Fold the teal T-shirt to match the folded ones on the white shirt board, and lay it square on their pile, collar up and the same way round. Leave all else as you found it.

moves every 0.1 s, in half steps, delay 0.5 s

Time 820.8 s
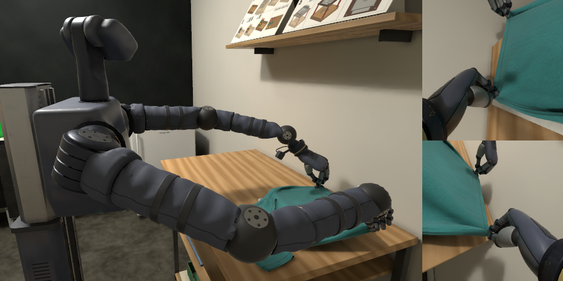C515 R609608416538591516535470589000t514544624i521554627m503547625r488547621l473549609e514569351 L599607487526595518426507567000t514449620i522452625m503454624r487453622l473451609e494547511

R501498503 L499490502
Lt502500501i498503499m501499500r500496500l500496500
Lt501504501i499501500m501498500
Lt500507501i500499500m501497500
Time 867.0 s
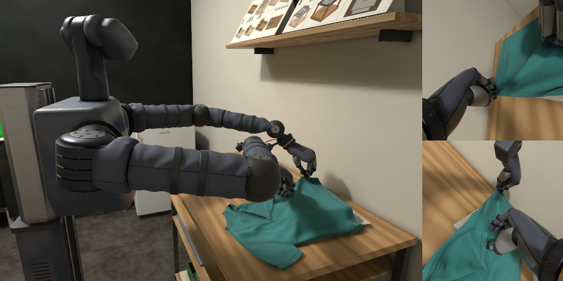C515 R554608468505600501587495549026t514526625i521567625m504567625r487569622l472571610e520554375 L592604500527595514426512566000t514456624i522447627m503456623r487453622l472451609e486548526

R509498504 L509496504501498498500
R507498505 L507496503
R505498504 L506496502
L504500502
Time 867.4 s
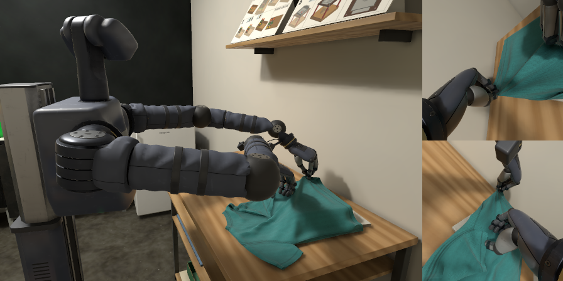C515 R556607469505600501587495549026t514526625i521567625m504567625r487569622l472571610e520553376 L594604501528595513425513565000t514456624i522447627m503456623r487453622l472451609e487549524

L502500501
hold
hold
hold
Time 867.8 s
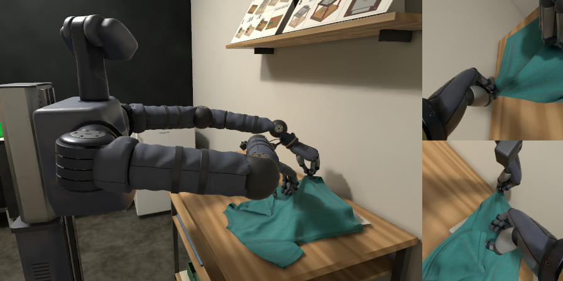C515 R558607470505600501587495549026t514526625i521567625m504567625r487569622l472571610e520553377 L596604502528595514425513565000t514456624i522447627m503456623r487453622l472451609e488549523

R499500502t501498500i500502500m500502500r500501500l500501500
R498500504e501490503
R495500507e500494504
R495500507e499502506
R496504505e499504506
R497506503e500500504
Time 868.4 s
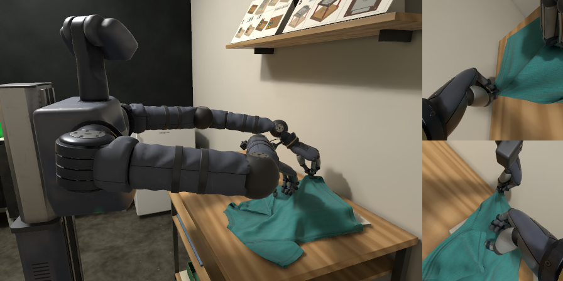C515 R558607470505600501587495549026t515526625i521567625m504568625r487569622l472571610e520553378 L596604502528595514425513565000t514456624i522447627m503456623r487453622l472451609e489550522

R497506501
R497504501
hold
R498502499
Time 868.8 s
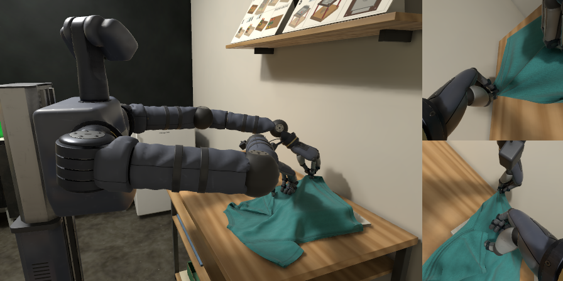C515 R557607472505600501587495549030t515524625i521569625m504569625r487570622l472572610e520553379 L596603502528595514425513565000t514456624i522447627m503456623r487453622l472451609e489550522

hold
hold
R498500499t500505500i500495500m500495500r500495500l500496500
R496500498t500506500r500494500l500495500
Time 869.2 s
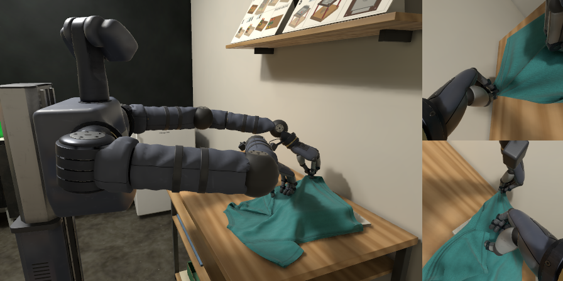C515 R557608472505600501587495549030t515524625i521569625m504570625r487570622l472572610e520553379 L596603502528595514425513565000t514456624i522447627m503456623r487453622l472451609e489550522

R496498498i500494500m500495500r500494500l500494500
Rt500505500i500494500m500494500r500494500l501494500
R496500498t500505500i500494500m500494500r500494500l501494500
R497500497t500505500i500493500m500494500r500494500l500494500
R497500497t500505500i500493500m500494500r500494500l500494500
R496500498t499505499i500492499m500494499r500494500l500494500
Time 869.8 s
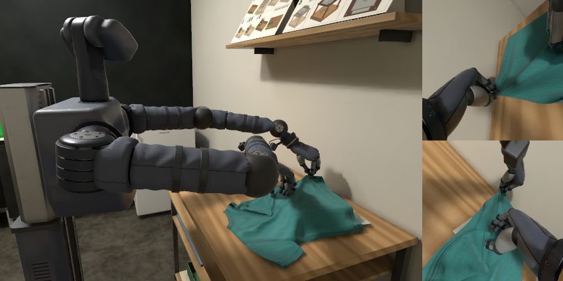C515 R556608472505600501587495549021t515529625i521566626m504565626r487564622l472567610e520553379 L596604502528595514425513565000t514456624i522447627m503456623r487453622l472451609e489550522

R496500498t499505499i500492499m500494499r500494499l500494500
R496500498t500505500i500492499m500494500r500494499l500494500
Ri500494499m500495500r500494500l500494500
Rt500504500i500493498m500494500l500495499
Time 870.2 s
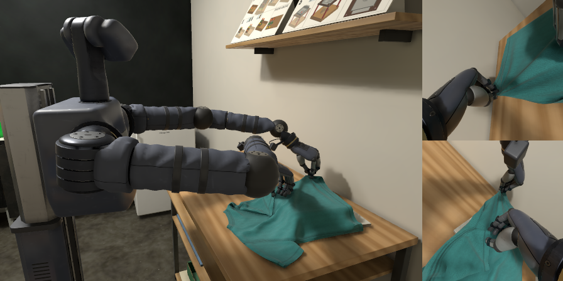C515 R556608471505600501587495549011t516534625i521560626m504559626r487558622l472560610e520553378 L596604502528595514425513565000t514456624i522447627m503456623r487453622l472451609e489550522

Rt500507499m500494499
Rt500508499
Rt501510497i499494498m500497498
Rt503526489i498486494m501493496
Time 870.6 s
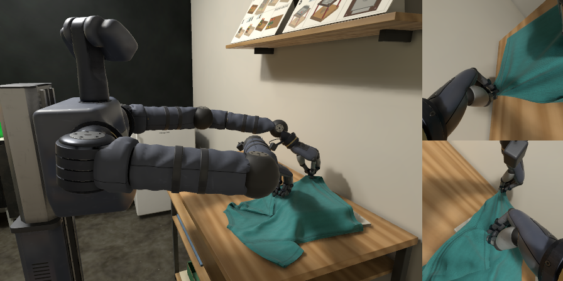C515 R555608471505600501587495549000t515538625i521553626m504553626r487550621l472553610e520553378 L596604502528595514425513565000t514456624i522447627m503456623r487453622l472451609e489550522

Rt505538479i497478489m501489493
R500502500t506540476i497475488m501489494
hold
Rt505536478
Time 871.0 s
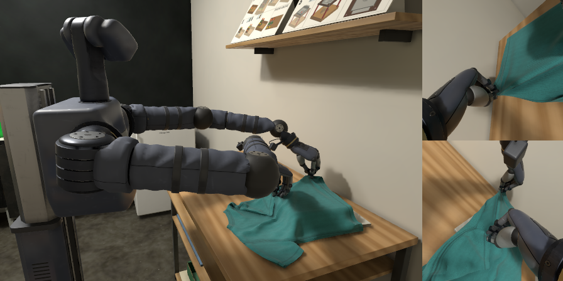C515 R555608471505600501587495549000t515540626i522552626m504549626r487547622l472549609e520553378 L596604502528595514425513565000t514456624i522447627m503456623r487453622l472451609e489550522

hold
R500498500
R498494499502500501500
R499488497
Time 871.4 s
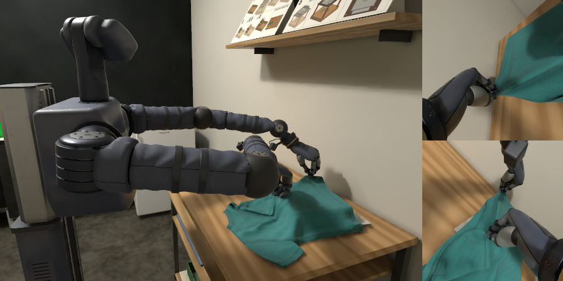C515 R555608471505600501587495549000t515546623i522551626m506547625r487547622l472549609e520553378 L596603502528595514425513565000t514456624i522447627m503456623r487453622l472451609e489550522

R499484497502498501500
R498480499502496501500
R498480499504496502500
R499482497
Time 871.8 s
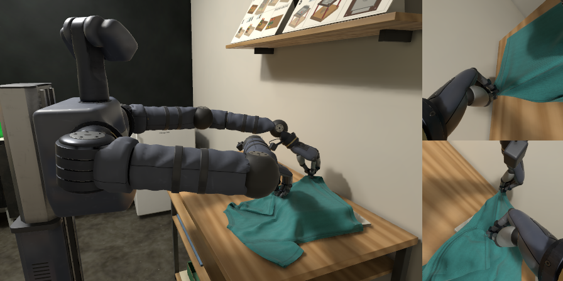C515 R555607471505600502587495549000t514547623i522551626m505547625r487547622l472549609e520553378 L596604502528595514425513565000t514456624i522447627m503456623r487453622l472451609e489550522

R499486497502498501500
R498490499
hold
hold
